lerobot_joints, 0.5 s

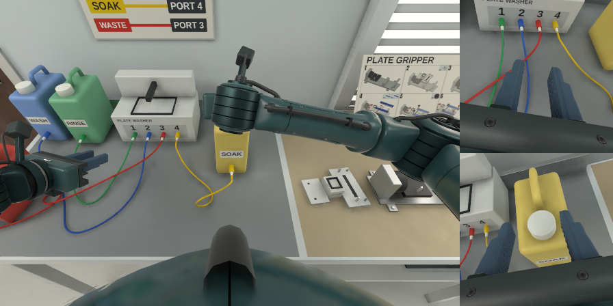R joints 71 17 -78 108 19 -94 -101, 538 -5 269, 82 1 -57, 1 -100 -1, 52. L joints 49 91 -79 131 7 -25 -104, 445 309 193, 81 -25 -52, -29 -96 2, 29. Torso joints 505. Base. Head 0 48. Camera 108 0 581, 67 0 -74, 0 -100 0
{"right_j1.pos": 70.7, "right_j2.pos": 17.2, "right_j3.pos": -77.8, "right_j4.pos": 108.4, "right_j5.pos": 19.2, "right_j6.pos": -93.8, "right_j7.pos": -100.8, "right_grip.pos": 47, "left_j1.pos": 49.3, "left_j2.pos": 90.6, "left_j3.pos": -78.9, "left_j4.pos": 130.5, "left_j5.pos": 7.3, "left_j6.pos": -25.4, "left_j7.pos": -103.6, "left_grip.pos": 26, "t1.pos": 505.1, "forward.pos": 0.0, "left.pos": 0.0, "turn_left.pos": 0.0, "pan.pos": 0.0, "tilt.pos": 48.0}

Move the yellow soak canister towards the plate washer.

{"right_j1.pos": 70.5, "right_j2.pos": 16.6, "right_j3.pos": -78.5, "right_j4.pos": 102.1, "right_j5.pos": 18.6, "right_j6.pos": -88.4, "right_j7.pos": -102.4, "right_grip.pos": 47, "left_j1.pos": 49.3, "left_j2.pos": 90.6, "left_j3.pos": -78.9, "left_j4.pos": 130.5, "left_j5.pos": 7.3, "left_j6.pos": -25.4, "left_j7.pos": -103.6, "left_grip.pos": 26, "t1.pos": 505.1, "forward.pos": 0.1, "left.pos": 0.0, "turn_left.pos": 0.0, "pan.pos": 0.0, "tilt.pos": 48.0}
